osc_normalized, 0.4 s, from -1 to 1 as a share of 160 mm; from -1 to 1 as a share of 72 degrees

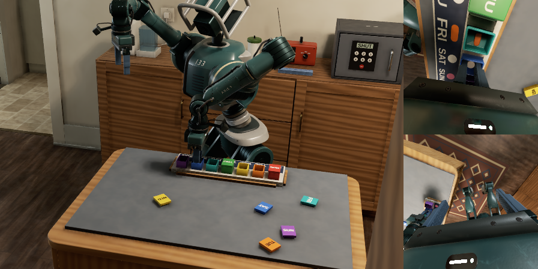R 415 31 296, 0 0 -100, 0 -100 0, 110. L 255 377 46, 1 0 -100, 57 82 0, 17. Base. Camera 874 1857 905, -36 -83 -43, -92 38 3

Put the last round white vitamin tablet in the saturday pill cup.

[0.000, 0.000, 0.000, 0.000, 0.000, 0.000, -1.00, -0.001, 0.002, -0.003, 0.000, 0.000, 0.000, 0.63, 0.000, 0.000, 0.000]
